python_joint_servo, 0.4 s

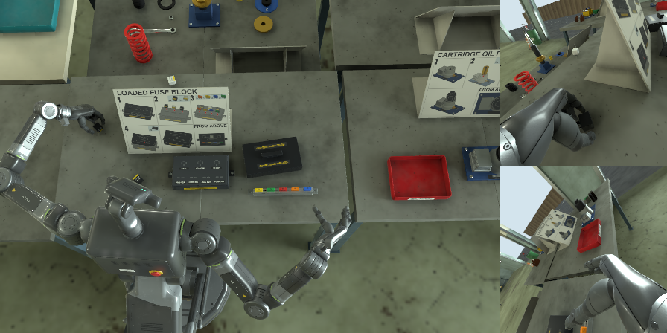R joints 144 147 -73 115 -94 76 -100, 174 -648 187, 95 20 -24, 12 -95 -30, 96, tips 15 -12 123, 21 106 124, 4 106 125, -13 107 122, -28 104 102. L joints 89 66 -78 87 119 -65 -18, 513 287 21, -26 -31 -92, -76 64 0, 27, tips 15 -18 124, 15 -75 126, 6 -43 74, -10 -40 66, -22 -39 59. Torso joints 192. Base. Camera -257 -425 1783, 34 4 -94, 7 -100 -2
right.servo_j([2.517, 2.557, -1.267, 2.010, -1.639, 1.334, -1.744])
right.gripper.move(0.096)
right.move_thumb(0.015, -0.012, 0.123)
right.move_index(0.021, 0.106, 0.124)
right.move_middle(0.004, 0.106, 0.125)
right.move_ring(-0.013, 0.107, 0.122)
right.move_little(-0.028, 0.104, 0.102)
left.servo_j([1.545, 1.146, -1.359, 1.519, 2.084, -1.132, -0.318])
left.gripper.move(0.027)
left.move_thumb(0.015, -0.018, 0.124)
left.move_index(0.015, -0.075, 0.126)
left.move_middle(0.006, -0.043, 0.074)
left.move_ring(-0.010, -0.040, 0.066)
left.move_little(-0.022, -0.039, 0.059)
torso.move(0.192)
base.move(0.000, 0.000, 0.000)

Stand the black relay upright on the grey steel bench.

right.servo_j([2.519, 2.561, -1.273, 2.011, -1.642, 1.331, -1.747])
left.servo_j([1.622, 1.201, -1.426, 1.755, 1.755, -1.007, -0.169])
left.move_index(0.015, -0.076, 0.125)
left.move_middle(0.006, -0.044, 0.074)
left.move_little(-0.021, -0.039, 0.059)
torso.move(0.194)
